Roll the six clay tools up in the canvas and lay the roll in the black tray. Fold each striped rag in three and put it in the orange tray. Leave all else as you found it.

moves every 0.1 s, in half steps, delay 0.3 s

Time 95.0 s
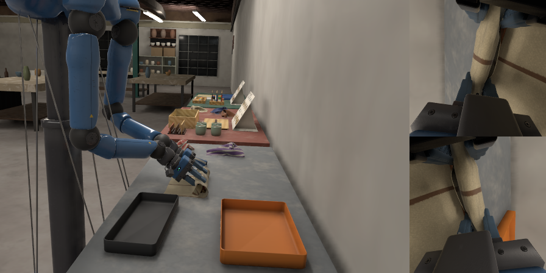C513 R504628588579561495560420496024e403569536 L506628616579561496439579503024e396567660

R497510499502500529510 L498508501501500527510
R502508499502500529506 L503508501502500529506
R506508499501500531518 L507506501503500530518
R512504500501500531500 L511504499502500533500
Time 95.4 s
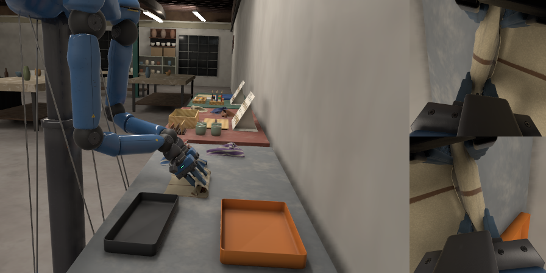C513 R503631588565576496576435495024e405569539 L505631616565576496424565504024e399568657

R516502500501500531524 L515504498502500533523
R518504499502500533500 L518504499501500531500
R518504499502500533526 L518506499501498531533
R515506498501500531500 L516508500504498532500
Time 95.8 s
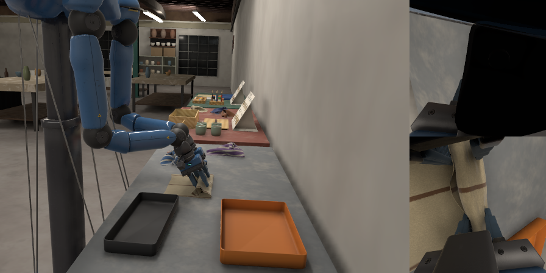C513 R505632588545589497589454495031e412569543 L507632615545589497411545505030e407569651

R513508499501500531506 L513508499504500532510
R513508499501500531500 L511508499501500531500
R509508500503500530500 L509508500501500531500
R504508500502500529500 L505508502502500529500
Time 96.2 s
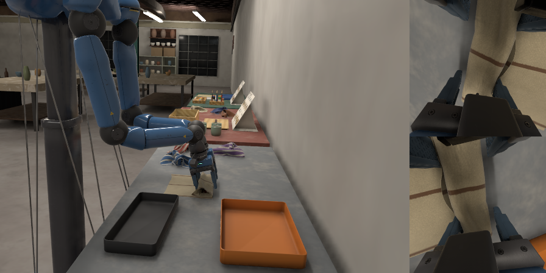C513 R509633587522598498597478494070e424567550 L511633615522598499403522506070e421569645

R502508499502500524493 L500506500502500524493
R497504499501500513500 L497504499501500513500
R493500499 L496502500
R491500500 L491500500
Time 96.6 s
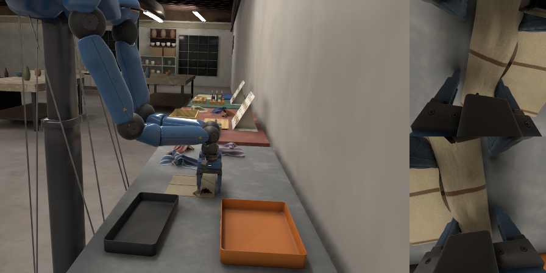C513 R511635587499600500600501494070e438563554 L512635615500600500400500506070e436567641

R491500500500500500493 L491500500
R494500501500500500493 L494500501500500500493
R496498500499500498493 L496498500
R496498500499500498493 L496498500499500498493
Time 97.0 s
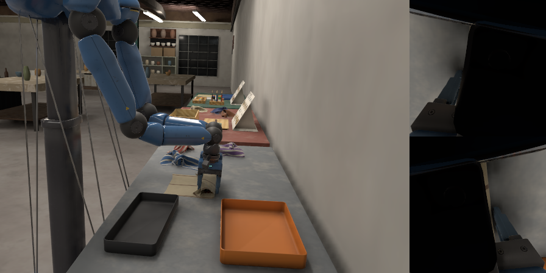C513 R509636587496600500600504494059e440562555 L511636615496600500400496506063e438566640

R496500500500500500493 L496500500
R496500500500500500493 L496500500502500499493
R497500499500500500494
hold
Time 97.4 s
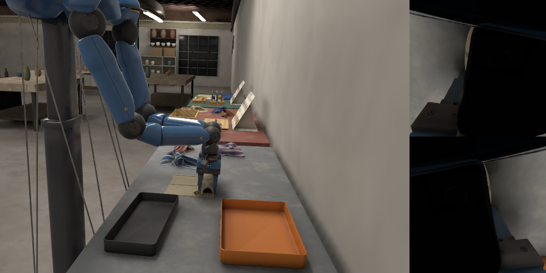C513 R508636587496600500600504494046e439563555 L510636615496600500400496506049e437566640

hold
hold
R500498500501500497513 L498498501499500498512
R498494501 L498496501
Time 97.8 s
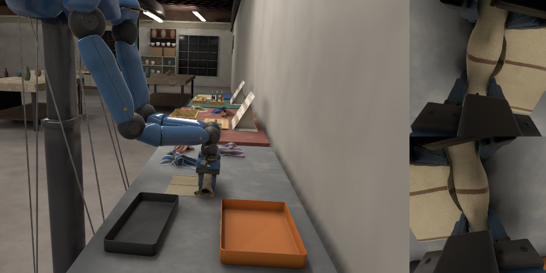C513 R508636587496600500600504494040e439563555 L510636615497600501400497506042e436566640

R498496501501500497500 L497496499499500498500
R500496500 L497494499
R498484501499500498500 L498484501499500498497
R496470500 L498470501501500497500
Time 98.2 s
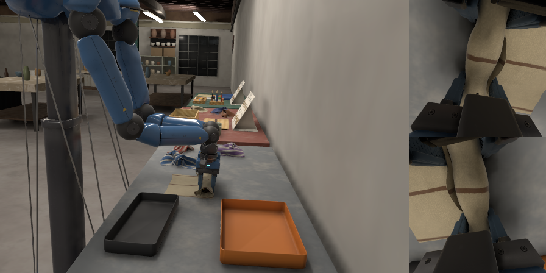C513 R508635587498600500600502494040e438563554 L510635615498600500400498506054e436567641

R486456499499500498497 L488456502
R471450502499500498490 L472450504499500498493
R449468503500500500493 L450468509
R430492502500500500497 L431492515500500500497
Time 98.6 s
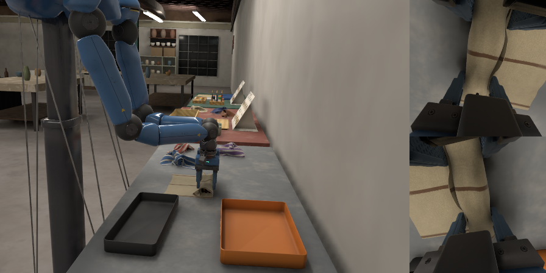C513 R507630587499600500600501494053e436564554 L509630616499600500400499506051e434567641

R424504503 L423504517
R424508503500500500492 L425506517500500500495
R427508504 L429508516
R431508504501500502497 L433508514501500502496
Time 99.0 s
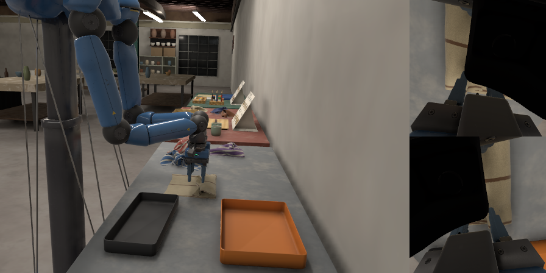C513 R495625588500600500600500494043e426567550 L497625618500600500400500506041e424569645

R442506502 L442506511
R454506503500500500500 L453506510500500500500
R465504503 L465504508
R475502500 L476504506
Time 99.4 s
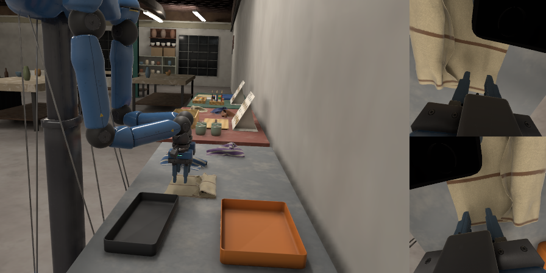C513 R479627589500600500600500494032e414569545 L481627621500600500400500506032e408569650

R488502500 L488502502
hold
R500500500 L500500500
hold
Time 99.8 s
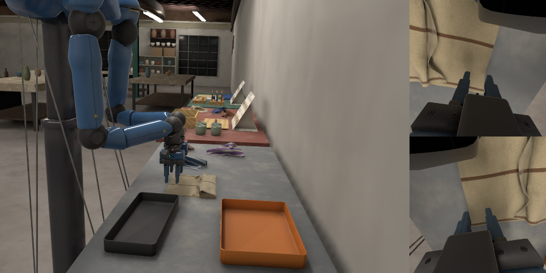C513 R472627589500600500600500494032e408569541 L474628623500600500400500506032e401568654

hold
R498506501 L500506500
R498514501 L500514500
R497522499 L500522500
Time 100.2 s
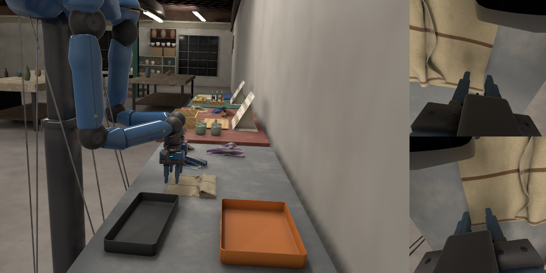C513 R472628589500600500600500494032e408569541 L474628623500600500400500506032e400568654

R497528499 L502526499
R497526499 L502526499
R498520501 L500520500
R498516501 L500516500
